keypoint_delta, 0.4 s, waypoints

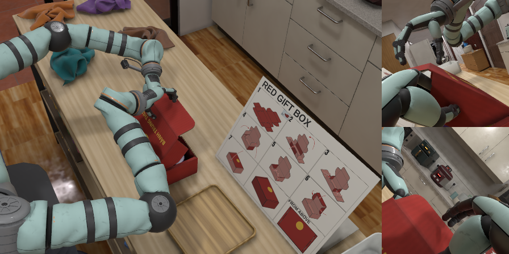R -76 849 858, 30 92 26, 68 -40 61, 60, tips 13 3 105, 18 76 105, 3 76 105. L -127 929 923, -18 78 -59, -47 46 75, 0, tips 19 -35 102, 17 -46 104, 4 -46 102. Base. Camera 1897, 0 74 68, 100 0 0

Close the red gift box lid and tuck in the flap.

R502510512488503489497506496t500500500i500500500m500501500 L498503502502499499503499500t500496498i501502499m500503499 B500500500
